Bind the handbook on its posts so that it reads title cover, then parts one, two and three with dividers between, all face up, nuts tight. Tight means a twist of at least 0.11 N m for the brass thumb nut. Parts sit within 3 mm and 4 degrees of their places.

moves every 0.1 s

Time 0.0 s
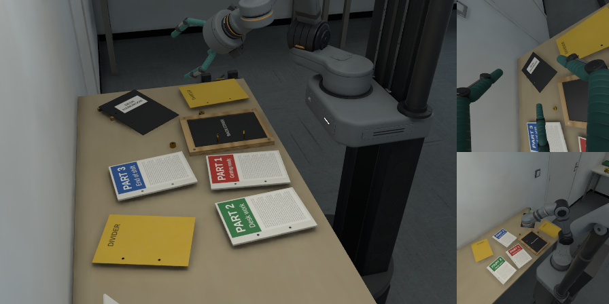C535 R469644571440561551574519565128e543570575

hold
R500501500
R502505500498502499500
R505511500495506498500
R507518499492510496500
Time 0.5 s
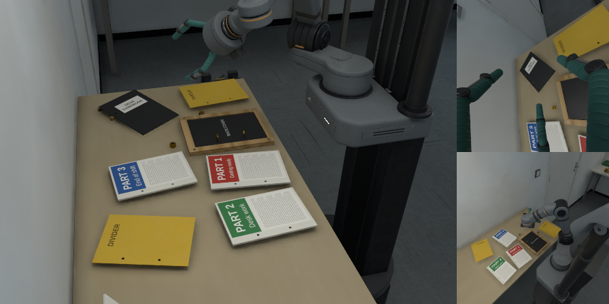C535 R470647571443564552577520561128e543570575

R510525497488513495500
R513530494485517495500
R516534491482521494500e485501494
R517535484479525493500e483501494
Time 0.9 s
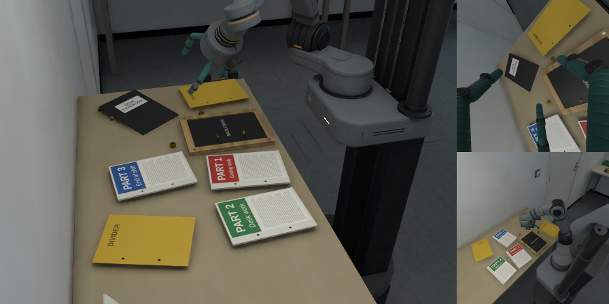C535 R476660569462579548591524533128e537571572

R517535476478528493500e482505493
R516534470477531494500e481505493
R513531463475535495500e479504493
R506527456474538495500e478505495
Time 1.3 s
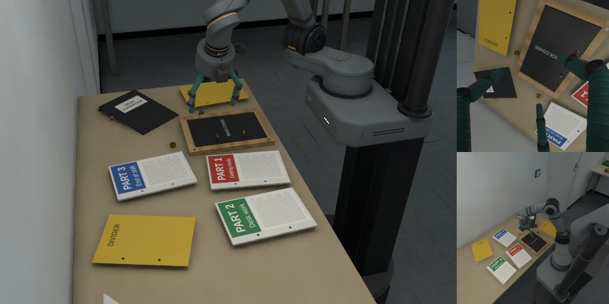C535 R482675556489595530596518479128e528573568

R499521452475540495500e478506496
R491515451476541496500e478506496
R482510451476541496500e479506499
R474505454477541496500e478507500
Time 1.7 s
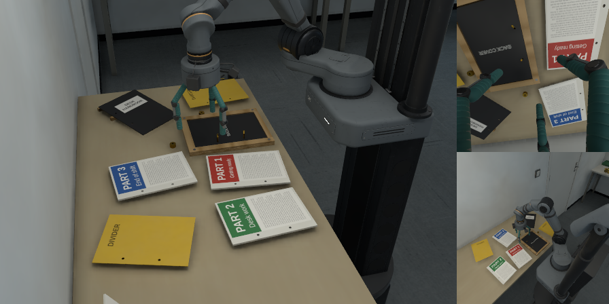C535 R479682534504600496564494424128e518577565

R467500460479540497500e481506501
R463497466481538497500e483506502
R462496472483535498500e485506502
R464495479486530498500
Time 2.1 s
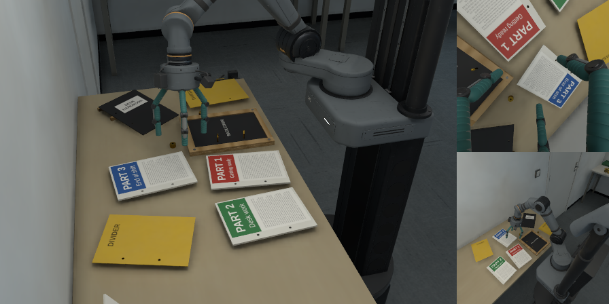C535 R464682519499594467512468406128e509579565

R467495486488526498500
R472495491490521499500
R479496495493515500500
R487497498496509500500
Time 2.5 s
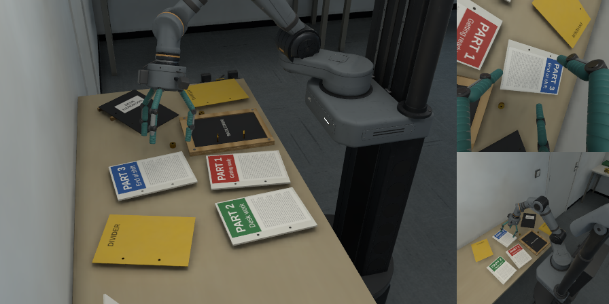C535 R451680514490589456480455413128e506582566

R494499499
hold
hold
hold
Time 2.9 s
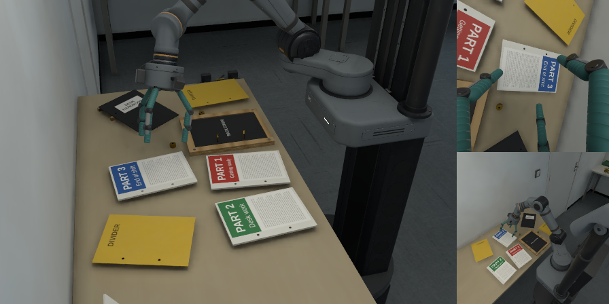C535 R450680514488589455477454414128e505582566

R501510500499500500500
R501520500
R500523500
R500520500500500501500
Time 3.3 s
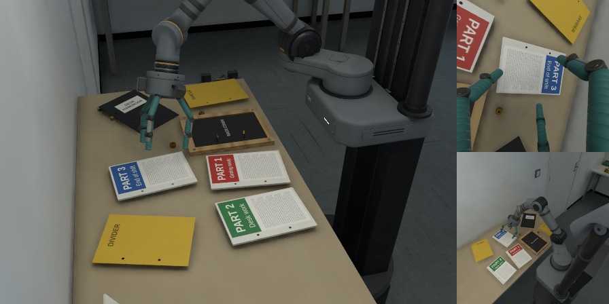C535 R450686514488588454477453415128e502585566

R501512500
hold
hold
hold
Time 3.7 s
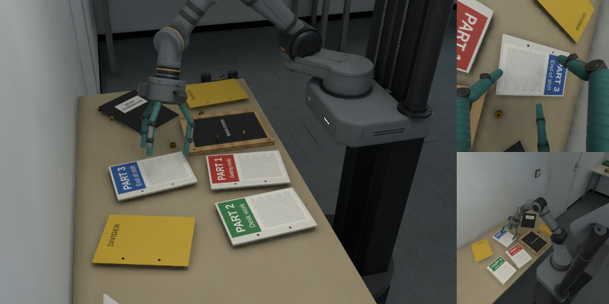C535 R450689514488588454478453415128e502586565

hold
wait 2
R500508499
R500516499500499499500
R499516500499500499500
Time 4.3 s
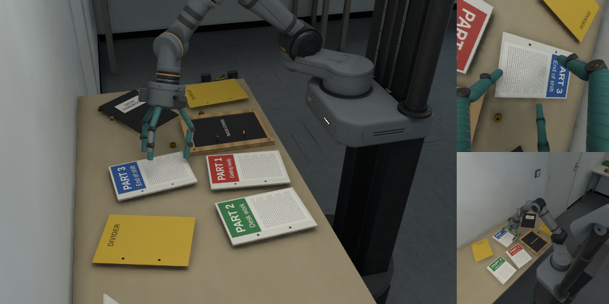C535 R450694514489588454478453415128e500588565

R499511501
R501508502498501500500
R500506501497501501500
R499504501
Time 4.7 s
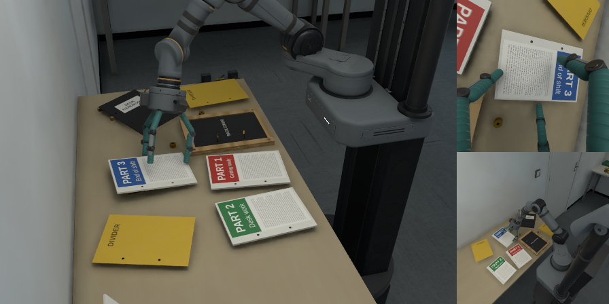C535 R450697514488587451477450417128e499591566

hold
hold
R500501500
hold
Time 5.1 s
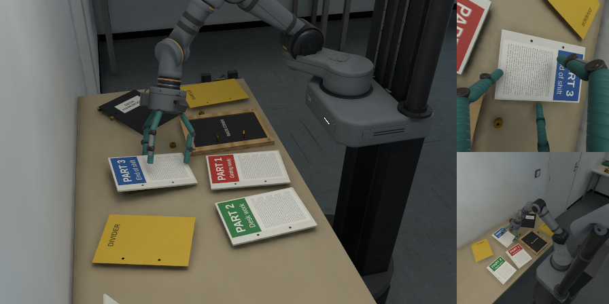C535 R450697514488587451476450417128e498591566

hold
R501500498494496502500
R502498497488492503500
R502497499486491504500
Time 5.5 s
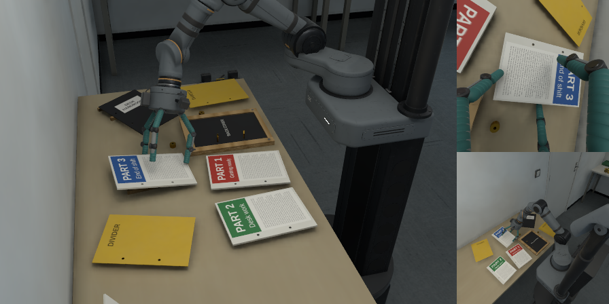C535 R451696514490580441484441421128e498594570

R502497499485492505500
R503498500485493504500
R502497501484493503500
R502497501484493503500
